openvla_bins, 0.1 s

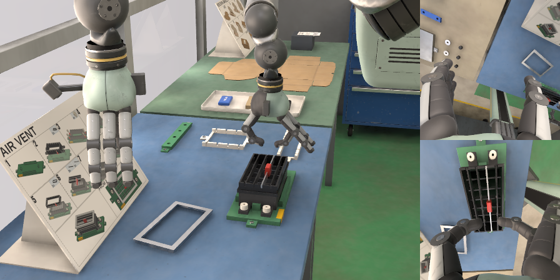R 146 15 1366, 3 92 39, 96 8 -26, 24, tips 0 -22 129, 23 100 131, 0 20 131, -23 102 129. L -148 25 871, 3 93 38, -6 -37 93, 126, tips 0 76 145, 23 -74 147, 0 -74 147, -23 -74 147. Base. Camera 679, -2 -92 -38

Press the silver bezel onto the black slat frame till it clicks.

128 127 128 128 128 128 49 128 128 128 128 128 128 128 128 128 128 128 128 128 128 128 128 128 128 255 128 128 128 128 128 128 128 128 128 128 128 128 128 128 128
